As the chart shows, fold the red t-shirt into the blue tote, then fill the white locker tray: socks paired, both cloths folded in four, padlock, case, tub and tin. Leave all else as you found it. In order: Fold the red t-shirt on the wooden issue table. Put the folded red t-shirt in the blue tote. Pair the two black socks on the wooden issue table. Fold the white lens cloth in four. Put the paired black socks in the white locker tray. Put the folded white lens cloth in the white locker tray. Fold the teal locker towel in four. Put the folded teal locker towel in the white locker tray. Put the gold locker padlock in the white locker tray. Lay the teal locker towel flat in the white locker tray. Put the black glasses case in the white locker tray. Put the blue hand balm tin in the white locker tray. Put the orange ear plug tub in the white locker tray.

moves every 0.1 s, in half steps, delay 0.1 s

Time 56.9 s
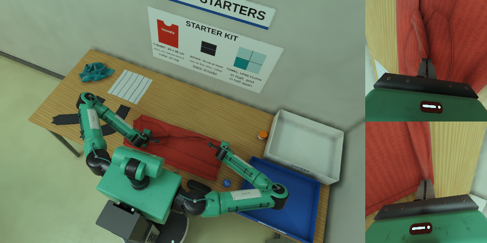C561 R582866398523582552529443577004e621783302 L458865419523582553471557423003e370786433

hold
R498498499503500499500
hold
hold
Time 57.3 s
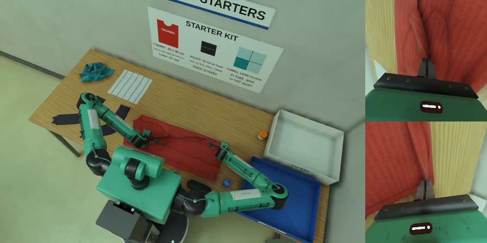C561 R582866398523582552529443577004e620783301 L458866419523582552471557423003e370786433

hold
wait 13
R499498497500500500510 L498498499501500498510
R499498497500500500507 L498498499501500498508
R498498499500500500512 L499498497500500500509
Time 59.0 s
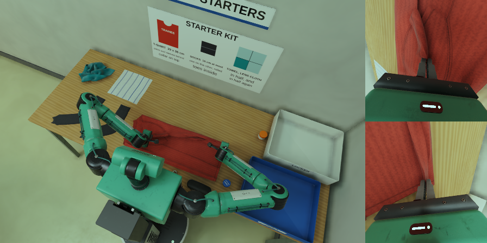C561 R582866397523582553529443577011e621783301 L458866419523582552471557423013e370786433

hold
hold
hold
hold
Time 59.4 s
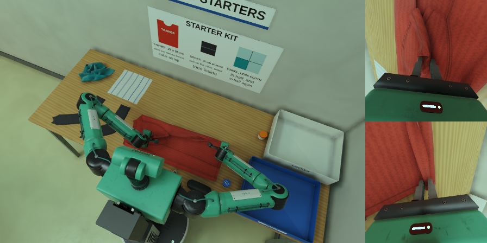C561 R582866398523582553529443577017e621783301 L458865419523582552471557423022e370786433

hold
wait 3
R497494492 L496494494496500503500
R492490483498500499500 L492488488489500504500
R488486470497500501500 L490478480481500507500
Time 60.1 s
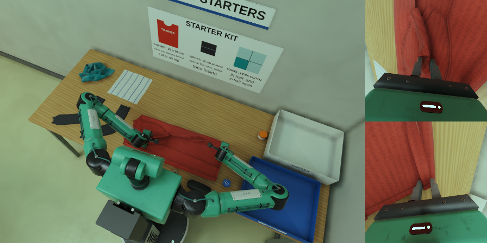C561 R582866397523582553529443577023e621783301 L457865418522583551470555422022e370786433

R484484464495500502500e503488484 L488472474475498511503e496454500
R482480463494502504500e501484487 L492468479475494511500e501456503
R480476471490504507505 L500468487477490507503
R480472477487508509500 L505470498479482503500
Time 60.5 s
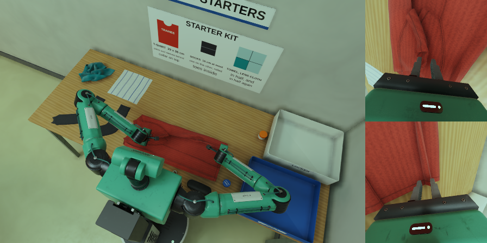C561 R578862390521584549531446579023e621781297 L456859414515592537470540413028e369778433

R478466485486512511506 L513470506480474500504
R477466487485512513500 L517470510481470498500
R476466489483512512504 L519470511483470499505
R476466489483512512500 L519470511483472499500
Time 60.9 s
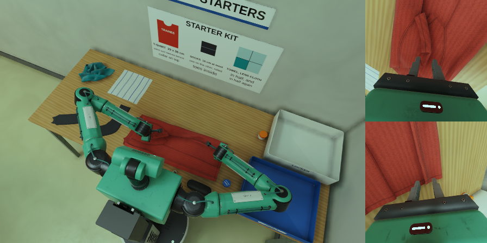C561 R574856387517591539541458581036e621778298 L459853415510596525487527404037e370774434

R478466490483514512504 L519470511483472499503
R478468490485514513500 L518472513485470500500
R476470491485514513500 L518474513487470500500e517484506
R476474495489518510500 L518478517489468499500
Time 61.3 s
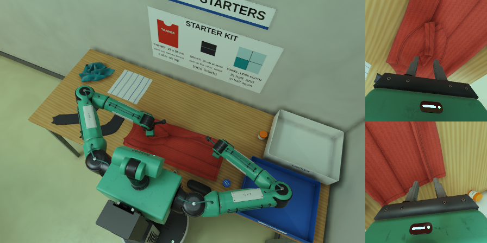C561 R570849385512596527552471580040e621774302 L463847418506599516508515401040e372771434

R475478502492520507500 L519484525492468498503
R474480503492522507500 L520488529495466497500
R471482504492522507504 L520488529496466498500
R472482503495522506500 L520488527496466500500
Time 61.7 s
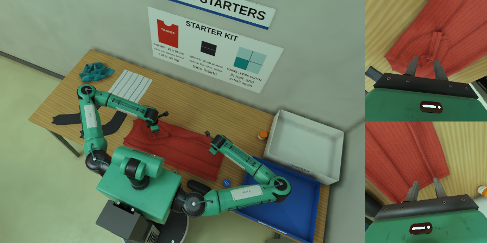C561 R565845385510598518565480573040e620772307 L467844423504599511531509405043e376770435

R474482503495522506503 L520486527496466500500
R474482503493522506500 L520486527496466498500
R474482503493522506500e490486535 L520488527496468498503e520494505
R471482504495522506500 L520488527496468500500e522490506
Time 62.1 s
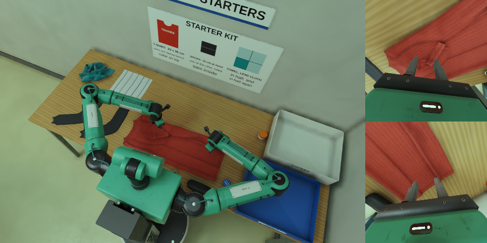C561 R559842386508599513577486562045e618770314 L472842429501600508553506416043e379770437

R472482503495522506503 L520486527496466500500
R472482503492522507500 L520486527496466498500
R474482503492522507500 L520488527496466498503
R471482504493522506500 L520488527496466500500
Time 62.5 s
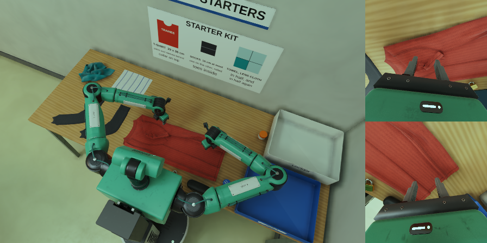C561 R554838388505600507586492550048e617768320 L477839435500600505572503431049e384768437

R473482505495522506500 L520488527496466500500
R473482505495522506500 L520488527496468498500
R475484502495520506503 L519488526496470498500
R479486501496516505500 L515490520496474498500
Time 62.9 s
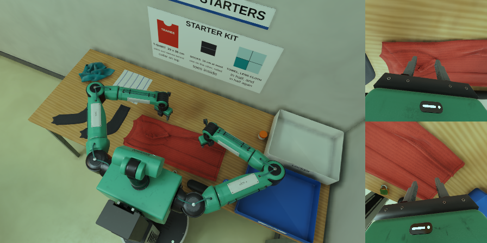C561 R549835389502600502594497535048e615767325 L481837441500600502587501450049e388768438

R484488501496512503500 L511492514498482499500
L505496504500492500500
hold
R499498497500500500500
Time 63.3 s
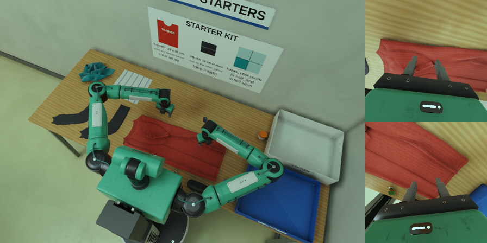C561 R546833389500600500596500528051e614766327 L483836444500600500592500460049e390768439

L498498499500500500500
hold
hold
hold
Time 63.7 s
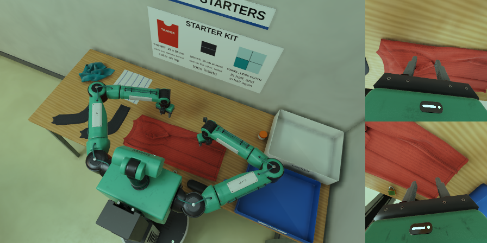C561 R546833389500600500596500528051e614766327 L483836444500600500592500460049e390768439

B500500497
B500501490
B499503480
B498504468
B498505457
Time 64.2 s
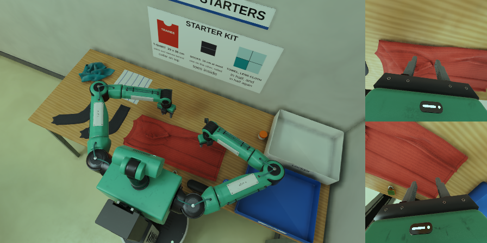C561 R548833387500600500597500526051e614766323 L487836444500600500590500457049e394768441

B498506448
B498508440
B497509432
B497509426
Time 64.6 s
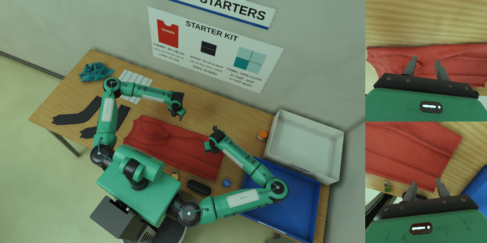C561 R557833373500600500599500512051e613766300 L504836438500600500583500445049e412768449

B497509421
B497510419
B496511417
B496510417
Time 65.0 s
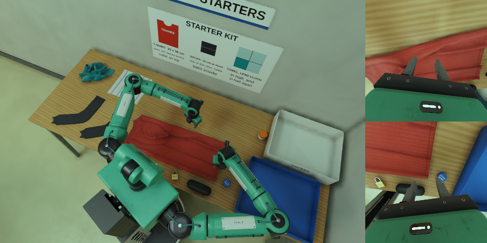C561 R567833349500600500599500489051e605766266 L530836424500600500569500428049e442768455

B497510419
B497509423
B497509428
B498508435
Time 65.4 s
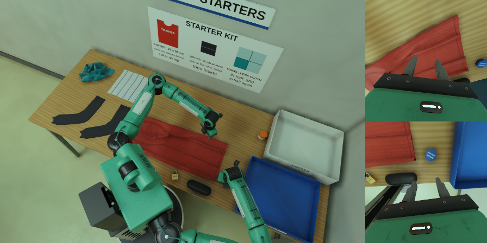C561 R571833323500600500594500466051e589766233 L553836405500600500550500413049e475768455

B498508443
L497498501 B498506451
B498505461
B499503471
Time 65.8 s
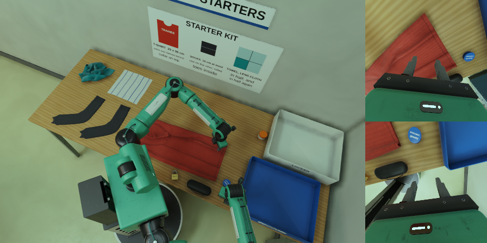C561 R570833304500600500587500451051e572766212 L566836387500600500535500406049e498768450

B499502483
hold
hold
hold
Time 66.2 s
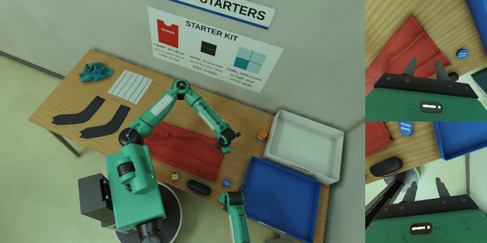C561 R569833297500600500584500446051e566766206 L570836381500600500529500404049e506768448

hold
hold
R495502511500498500500 L500502504500494500500
R493508525500496500497 L501506512500488500500
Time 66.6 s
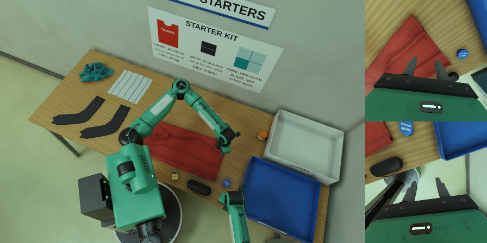C561 R569833297500600500584500446051e566766206 L570836381500600500530500404049e505768448

R488514545500496500500 L506512520500480500500
R486520558500494500500 L508516526500472500500
R485522566500492500500 L511520529500468500500
R484524568500492500500 L510520531500466500497
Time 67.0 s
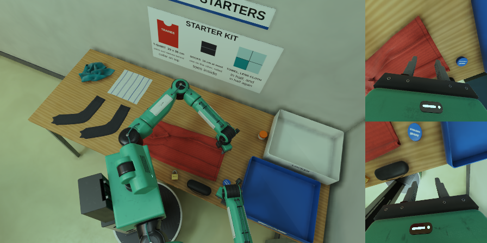C561 R568837307500600499586500449048e570768214 L571839385500600500545500411049e504770449

R483524569502492501500e524510573 L510520531500466500500
R484522568503492499497 L510518531501466498500
R485522566501492498500 L509518528501468498500
R483524565500492500500 L509518528500468500500e496504503
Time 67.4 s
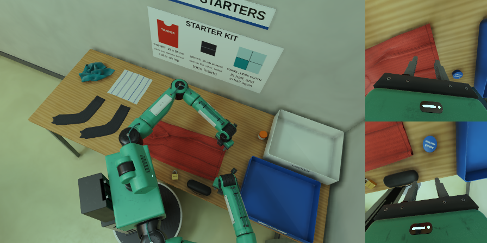C561 R565842321500600500589500454045e575770229 L574844392500600500565500424046e503772450

R482524567500492500500 L511520529500468500500e496506503
R484522568502492501500 L511518529500468500500
R485522566502492501500 L509518528500466500497
R485522566500492500500e503516570 L509518528500466500500
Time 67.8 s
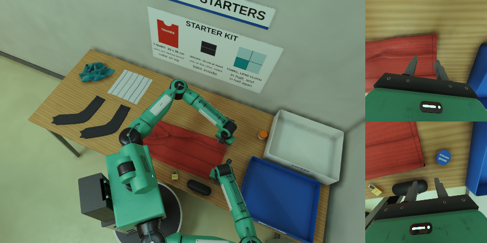C561 R562847335500600500592500460045e578773245 L576848398500600500581500442046e502774451

R486522564501492498497e499512572 L511520529501468498500
R485522561501492498497 L510518527501470498500
R487516547502494501500 L508512521500476500500
R490510531502496501500 L505508513500484500500
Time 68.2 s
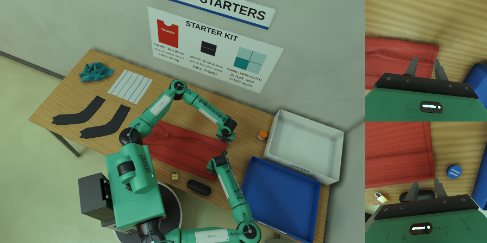C561 R560852349500600499594500465042e578776260 L579852404500600500592500462043e501776452

R495504515 L503502504500492500500
R498500504
hold
hold
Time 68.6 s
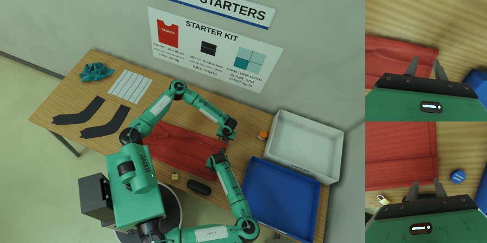C561 R559853352500600500594500466042e577778264 L579853406500600500594500467043e500777452

L498498499
hold
hold
R500498496
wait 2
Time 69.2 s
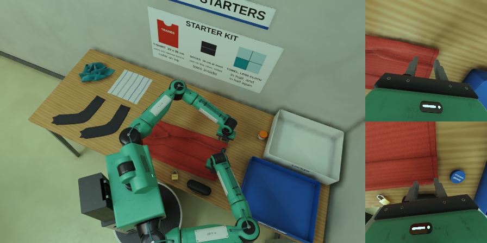C561 R559853352500600500594500466042e577778264 L579853406500600500594500466043e500777452

hold
R500510496 L500508496
R500524491 L503522495
R502542486 L505542494
R505554485500502500500 L508552493501502498500e518524486
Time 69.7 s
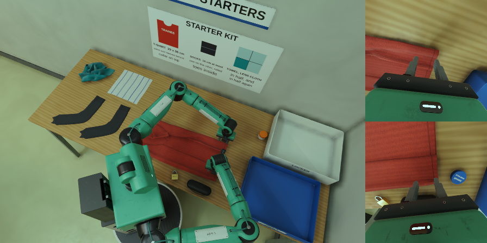C561 R559857351500600500594500466042e578780263 L580856406500600500594500466043e501778452

R504554486 L508554493e518520484
R502544490 L506544496e515522487
R499534493 L502534496
R497526496 L499524497
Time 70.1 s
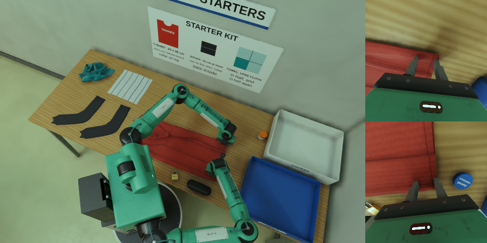C561 R560867349500600500594500465042e577785262 L582867405500600500594500466043e504783449

R498514499 L499514497
R499510497 L498510499
hold
R501504498500502500500 L498508499
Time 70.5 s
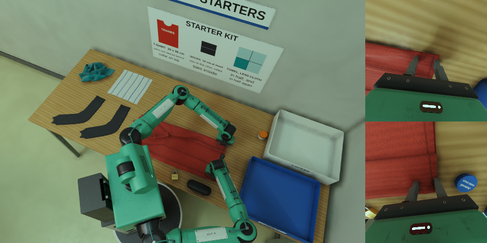C561 R560870348500600500594500465042e577788262 L582869404501600500594499466043e504785449

hold
hold
R496504500500500500490 L495508502499502502490
R493504501500500500490 L490508502499502502490
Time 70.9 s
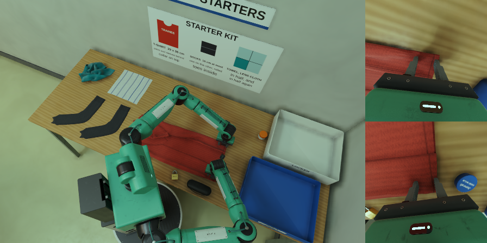C561 R560870348500600500594500465042e577788262 L582869404501600500594499465043e504785449

R490504502500500500490 L488508503502500501490
R488504501499500502490 L488508503502500501490
R488504501499500502490 L488508503499500502490
R488504501500500500490 L488508503499500502490
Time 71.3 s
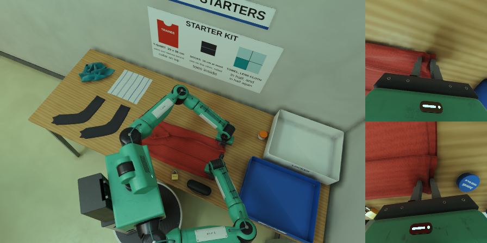C561 R559870349500600500594500465021e577788263 L580870405501600500594499465018e503785450

R488504501500500500490 L487508505499500502491
R488504501499500502494 L487508505502500501493
R488504501501500503494 L488508503
R488504501 L488508503
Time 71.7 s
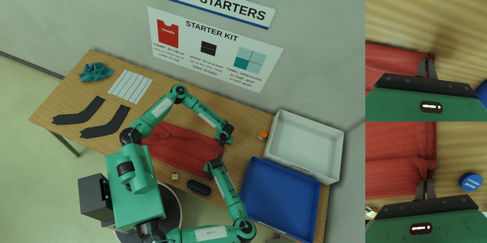C561 R557870350500600500594500465006e577788264 L579870406501600500594499465006e502785451

R491504500
hold
L493508501499500502490
hold
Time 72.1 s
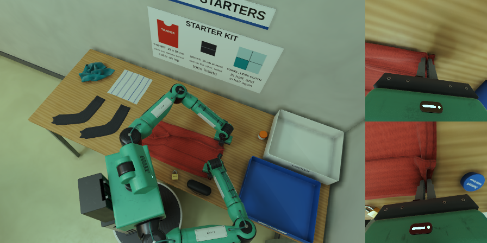C561 R557870350500600500593500465006e577788264 L578870406501600500594499465004e501785451

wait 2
L495508502501498503500
L495506502
R494500499498500499500e500494504 L493502501
R491492500e499488511 L492496503500500500500
R488482501497498496500 L489484504499500497500
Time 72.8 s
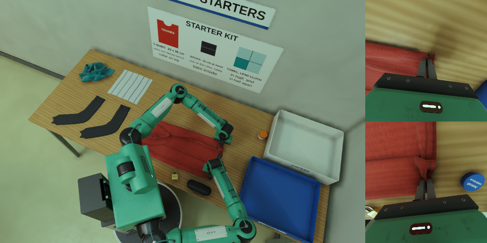C561 R556870350501600500593499464006e577788265 L578869406501600500594499465004e501785451

R488470501498498495500 L487472505498500495500
R488464501499500493500 L488462503497500492500
R487462500497500492500 L488460503497500492500
R487462500497500492500 L490462502497500492500
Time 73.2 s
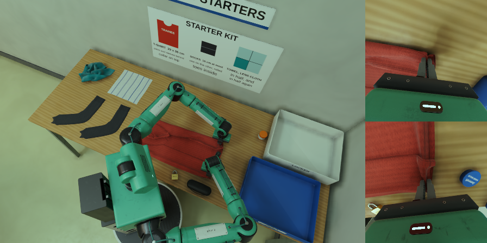C561 R554865351504600498594496465006e577784267 L576865407504600498594495465004e497783455

R488464501496500494500e500488509 L489464504499500493500e482482511
R491472500498500495500e499480513 L491472500498500495500
R494482499 L494480499
R496488498 L496488498498498499500
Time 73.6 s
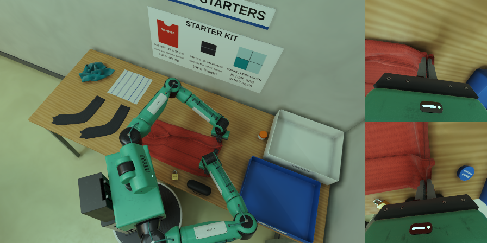C561 R552858351509600496593490465006e577779269 L574858408509600497593490465004e492779458

hold
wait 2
R499500497
L499498497501500498500
R499500497
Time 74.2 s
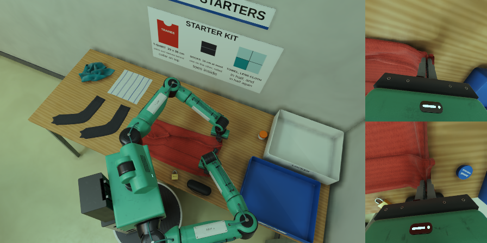C561 R552857351509599496593490465006e577778270 L574857408510599496593490466004e491779458

R499500497 L497498496
hold
hold
L499498497
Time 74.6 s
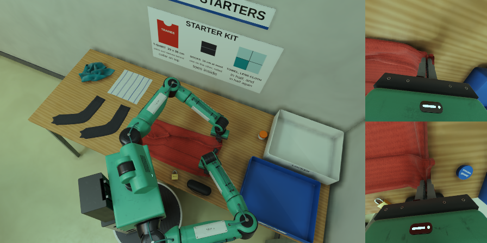C561 R552857351509599496593490465006e577778270 L573857408510599496593489465004e491779458

hold
R496490498499500497500 L496490498
R492480498498500495500 L493480501499500497500
R486464502497500492500 L488462503497500492500
R481452502495500491500 L483450503496500489500
R479442503495498491500 L481440502496500489500
